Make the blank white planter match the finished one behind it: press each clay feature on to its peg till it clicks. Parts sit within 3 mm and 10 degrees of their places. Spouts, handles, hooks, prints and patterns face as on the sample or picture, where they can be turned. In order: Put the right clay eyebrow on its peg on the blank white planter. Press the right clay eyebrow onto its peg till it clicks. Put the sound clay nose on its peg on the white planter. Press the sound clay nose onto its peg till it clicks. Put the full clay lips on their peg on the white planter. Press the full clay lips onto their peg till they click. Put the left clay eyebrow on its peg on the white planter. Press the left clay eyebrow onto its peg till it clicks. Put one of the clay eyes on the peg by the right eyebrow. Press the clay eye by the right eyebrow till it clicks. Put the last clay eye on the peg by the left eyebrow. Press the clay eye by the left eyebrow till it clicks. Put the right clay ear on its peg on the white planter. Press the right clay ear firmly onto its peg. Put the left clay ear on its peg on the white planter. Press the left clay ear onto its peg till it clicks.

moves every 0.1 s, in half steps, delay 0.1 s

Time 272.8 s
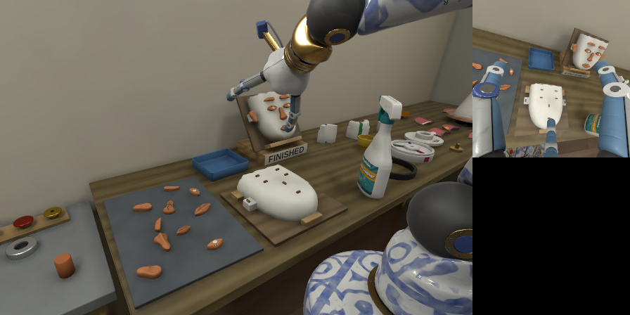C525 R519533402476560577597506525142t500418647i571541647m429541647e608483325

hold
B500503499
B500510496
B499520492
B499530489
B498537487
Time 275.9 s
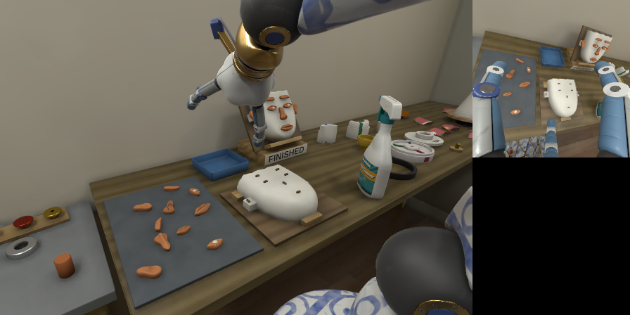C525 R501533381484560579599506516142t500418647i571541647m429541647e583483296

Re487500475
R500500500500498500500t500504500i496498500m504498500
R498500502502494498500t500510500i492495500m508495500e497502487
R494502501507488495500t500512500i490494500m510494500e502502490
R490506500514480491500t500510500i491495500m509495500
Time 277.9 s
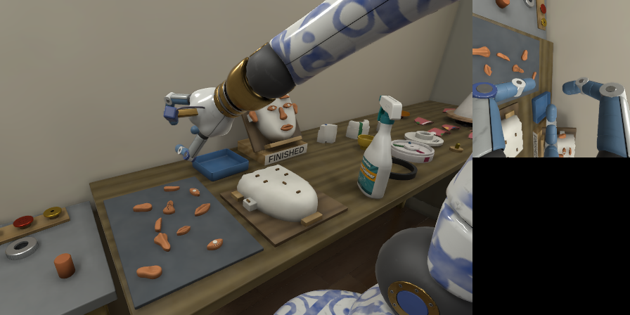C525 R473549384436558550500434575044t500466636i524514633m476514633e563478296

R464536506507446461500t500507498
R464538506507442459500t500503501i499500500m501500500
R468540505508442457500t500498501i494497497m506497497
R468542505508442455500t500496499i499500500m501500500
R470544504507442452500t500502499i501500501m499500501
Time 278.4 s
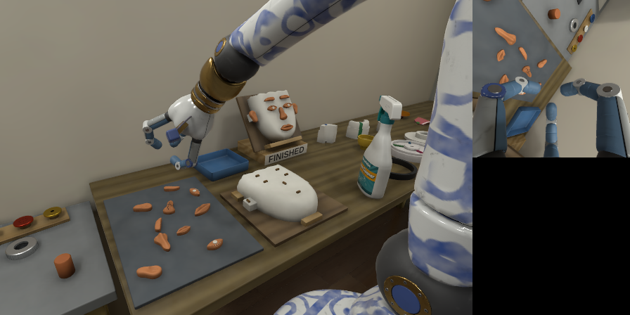C525 R465560385444579524441442556032t500472634i519511631m481511631e551478313

R472546504507442452500t500504499
R474550504507444452500
R475552503508448455500
R477552501505458460500
R482552500504466466500
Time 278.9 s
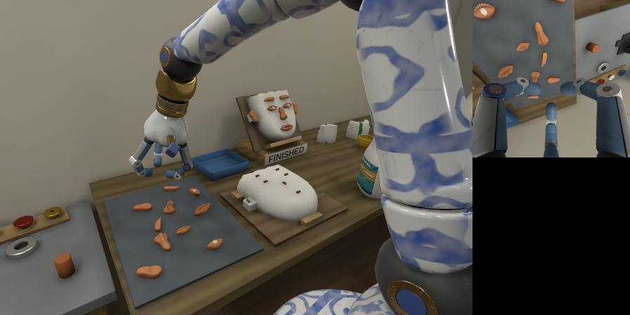C525 R459573385475596507404474514033t500475633i521512633m479512633e535484332

R485556501500474471500
R487558501499482477500
R490556500498490483500
R494554501496494489500
R496548499495498493500
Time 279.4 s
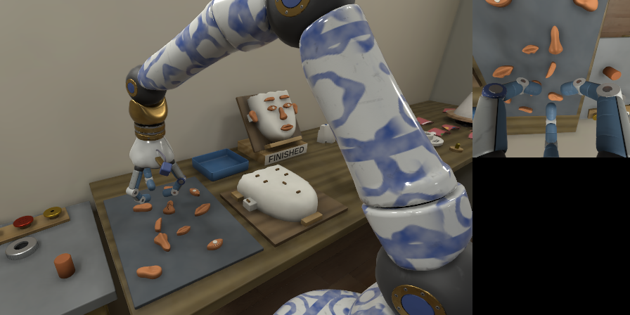C525 R456588385496600503400496496033t500475633i521512633m479512633e521493341

R498542500495500495500
R498528500497500495500
R500518500
R500508500
hold
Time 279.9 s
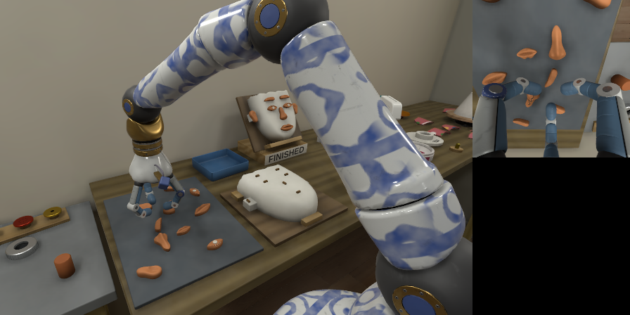C525 R456596385500600500400500495033t500475633i521512633m479512633e516498345

hold
R498510500
R496522499498498500500
R496534499
R498538502
R500540500
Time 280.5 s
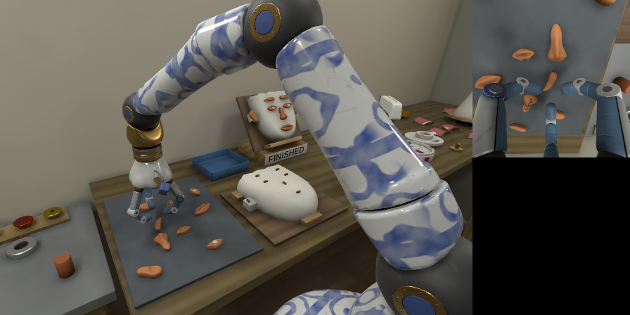C525 R455601385500600499400500494033t500475633i521512633m479512633e515500347

R500538500
R500530500
R500520500
hold
hold
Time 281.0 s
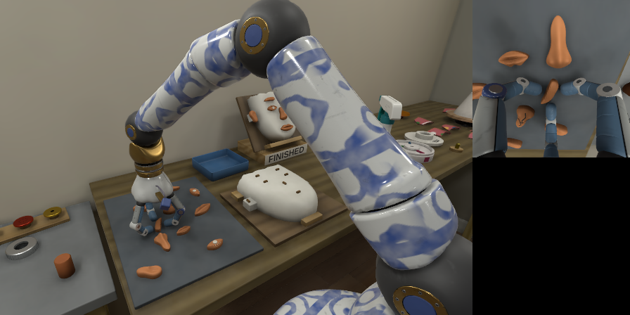C525 R455609386500600499400500494033t500475632i521512633m479512632e512503349

R500506500
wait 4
Rt500501501
hold
Rt500503500i497499500m503499500
Rt500505500i496498500m504498500
hold
Ri496498501m504498501
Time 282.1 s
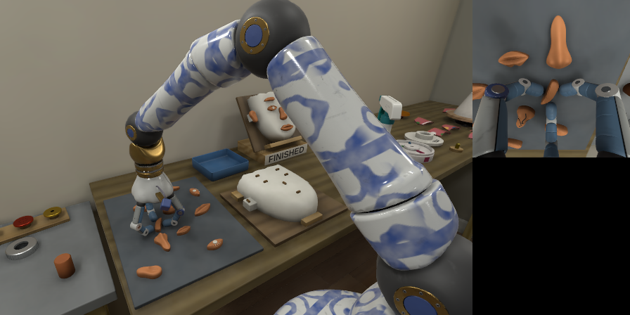C525 R455609385500600500400500494027t500479632i519511632m481511632e512503349

Rt500502501i496498501m503498501
Rt500502501i496498501m503498501
Rt500503501i496498501m504498501
Rt500503500i496497500m504498500
Rt500501500i496497500m504498500
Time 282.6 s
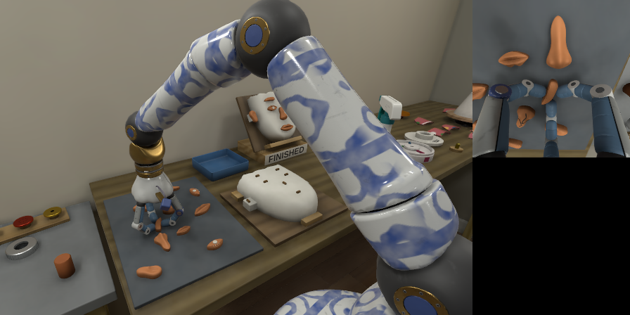C525 R455609385500600500400500494017t500483632i514508633m486508632e512503349

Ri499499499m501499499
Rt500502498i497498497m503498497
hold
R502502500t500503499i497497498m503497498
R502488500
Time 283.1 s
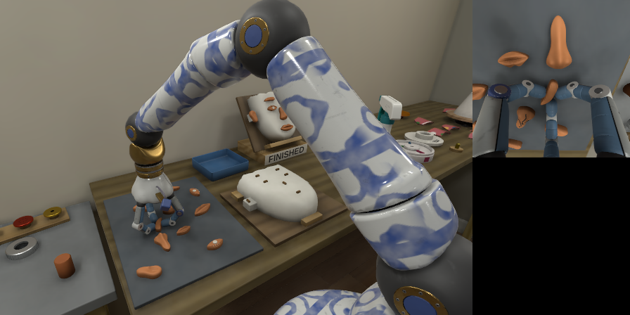C525 R455609385500600500400500494014t500483631i512508631m488508631e512503349

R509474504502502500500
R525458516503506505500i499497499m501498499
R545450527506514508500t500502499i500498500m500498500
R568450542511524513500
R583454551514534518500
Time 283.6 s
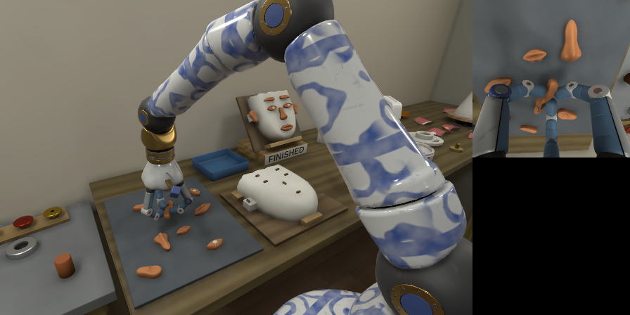C525 R461600390496600504400496501013t500483632i511507632m488507631e518498347

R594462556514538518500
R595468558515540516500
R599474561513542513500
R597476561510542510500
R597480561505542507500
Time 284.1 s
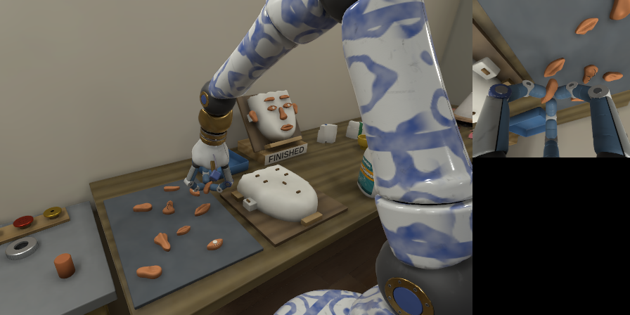C525 R486591405485597520408479534014t500483632i511507632m488507632e535487339

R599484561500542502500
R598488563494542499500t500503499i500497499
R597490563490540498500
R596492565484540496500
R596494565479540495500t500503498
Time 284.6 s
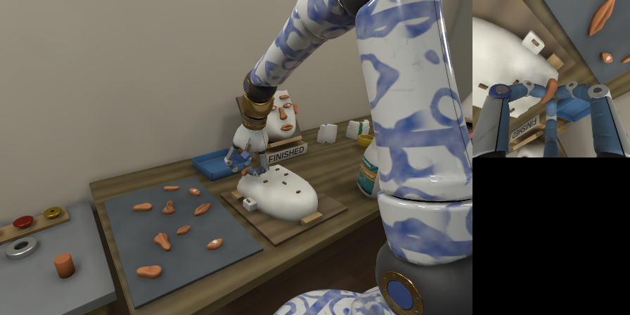C525 R512588421492598520428480566014t500483632i512507632m488507632e541486341

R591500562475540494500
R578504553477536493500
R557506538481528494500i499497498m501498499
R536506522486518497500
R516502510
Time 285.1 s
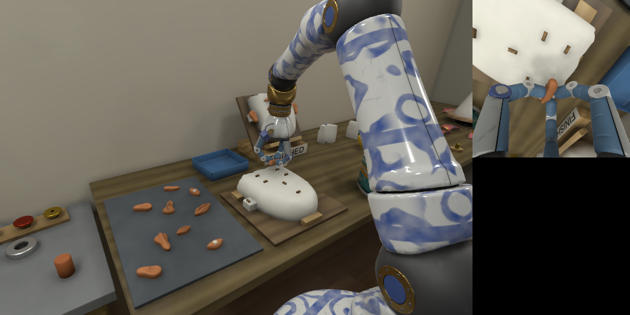C525 R532588433500600501452499588013t500483632i512507632m488507632e543495357

Ri499497499
hold
hold
R503506503500508500500
R505512503500514500500
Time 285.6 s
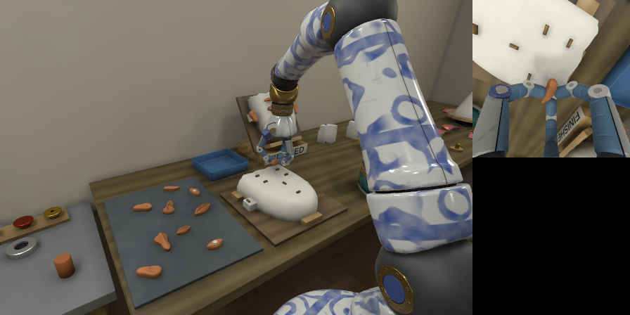C525 R533588434500600500454500589013t500483632i512507632m488507632e543496359

R503516503
R500518500
R500516500
R500514500
R500512500
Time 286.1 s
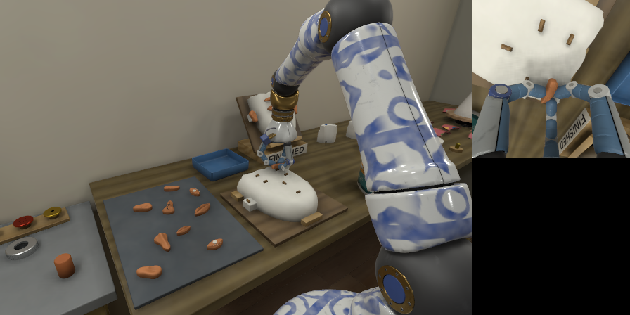C525 R534592434500600500459500591013t500483632i512507632m488507632e543498360

R500512500
hold
Rm500497499
Rt500504498
hold
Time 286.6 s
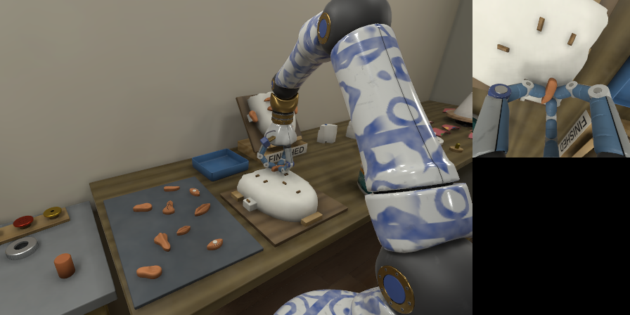C525 R534594434500600500459500591014t500482632i512507631m488507631e543498361

Rt500503499i500498500m500498500
Rt500501500i500499500m500499500
Rt500499500i501500500m499500500
Rt500499500i501501500m499501500
R500502500t500498499i502501500m498501500
Rt500498500i502501500m498501500
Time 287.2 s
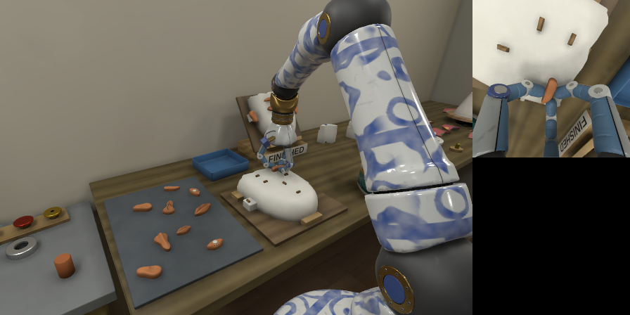C525 R534594434500600500459500591015t500481632i512507632m488507631e543498361

hold
hold
R500496500t500498500
R500480500
R500464500t500499500i501500500
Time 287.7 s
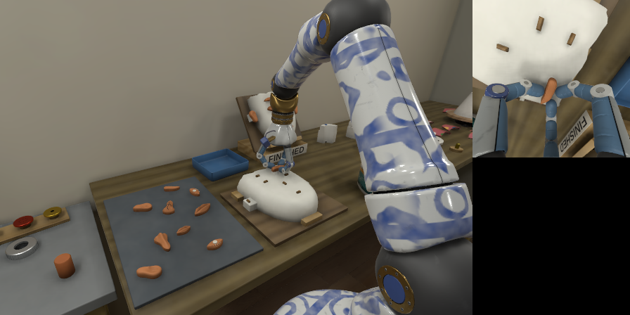C525 R534594434500600500459500591019t500479632i514508632m486508631e542498361

R500470500t500502501i502501501m498501501
R500488500
Ri502501501m498501501
hold
R500500498t500503499i498499500m502499500
R499502494t500506500i496498500m504498500
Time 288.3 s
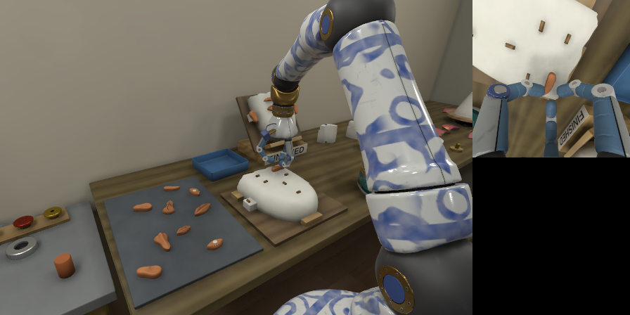C525 R534589435500600500459500591021t500481633i516509632m484509632e543497360

R498506489
R498506491t500504500i496498500m504498500
Rt500504500i496498500m504498500
R500502500t500504500i496498500m504498500
R500504500t500504500i496497500m504497500
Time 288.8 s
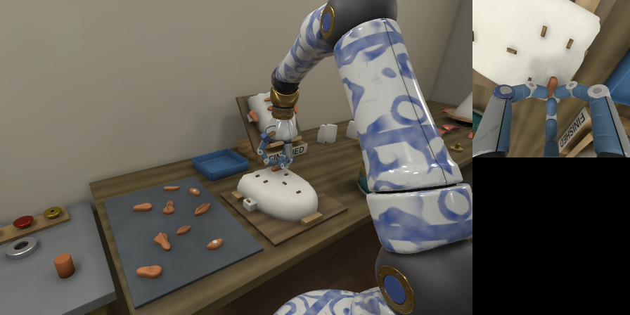C525 R534590433500600500459500591010t500487633i511506633m489507632e543496359

R500510500t500505500i496497500m504497500
R500518500t500505500i496497500m504497500
R500526500t500505500i496498500m504498500
R500536500t500505497i493496495m507496495
R500538500t500509493i487492489m513492489
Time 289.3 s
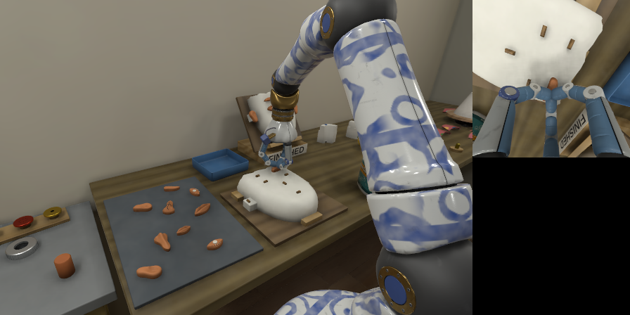C525 R534592433500600501459499591000t500493632i507504632m493504633e543497359

Rt500512491i483490485m517490484
Rt500512493i483490488m516490487
hold
R500528502i484490489
R500508502t500504497i491495494m509495493
R498488500t500491503i505503501m494503500
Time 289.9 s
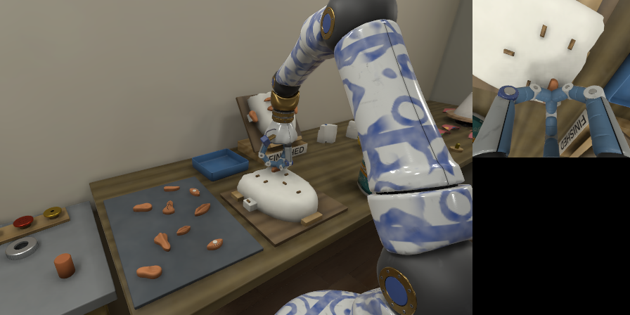C525 R534592433499600501459499591000t500494629i506504629m494503630e543497360

R491478494502488498500t500483503i515509503m484509502
R481474485506474499500t500483503i516510503m484510502
R460480468510452500500t500487502
R441486454514430501500t500494501
R430490445516418500500t500498500
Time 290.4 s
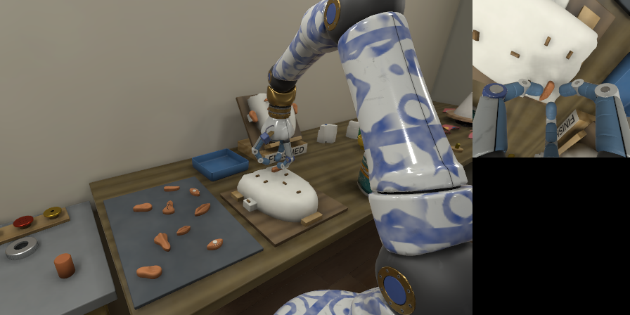C525 R529588430500600504443497582031t500476633i520512632m480512632e543493354

R431496443517414498500
R430500445515414497500
R431502443513412495500
R431504443512412492500
R431506443508414492500
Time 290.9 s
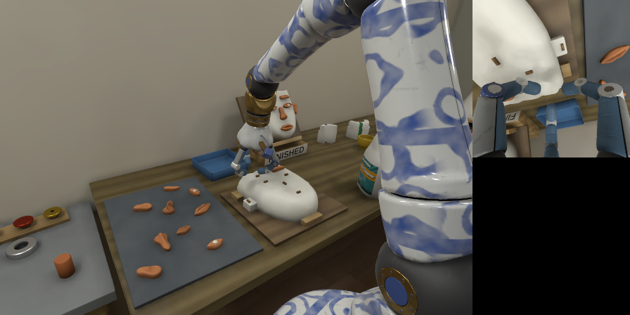C525 R511587416494599516402491517036t500474633i522513633m478513632e544486342

R431508443504414491500
R432508446504414491500
R433508444503412488500
R433510444501414488500
R433512444499414487500
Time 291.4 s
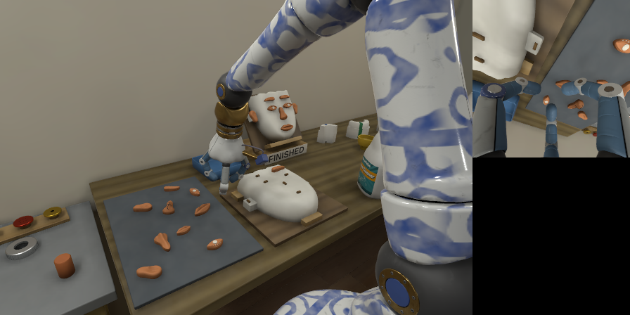C525 R493589401491598515419501441036t500474633i522513633m478513632e542485339

R433514442499412487500
R435516442498414489500
R435518442496414489500
R436522440496412489500
R439524441496412491500
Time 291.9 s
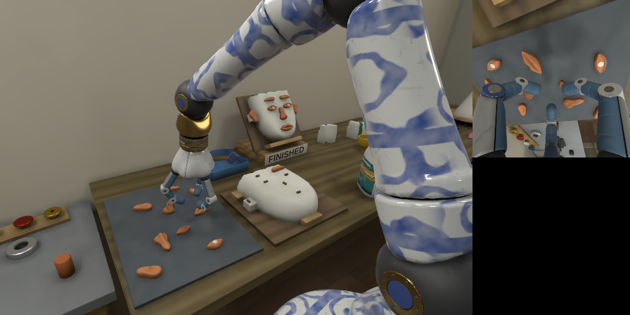C525 R475593386494600507485506401036t500474633i522513633m478513632e536488343

R444528446496416491500
R451528454495424493500
R464526467497440495500
R480518479498460498500
R492508492498482500500
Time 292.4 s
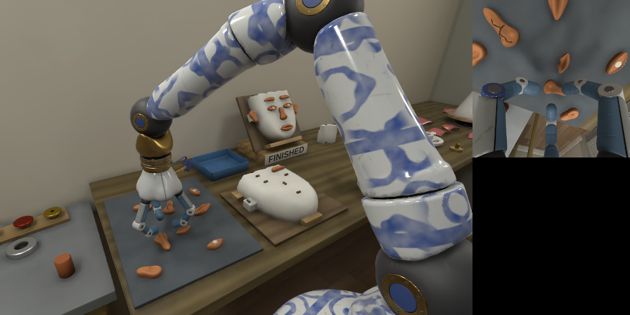C525 R462600374500600500553500416036t500474633i522513633m478513632e527495350

R497504497
R500500500500500500500
hold
R502502500
R502516498
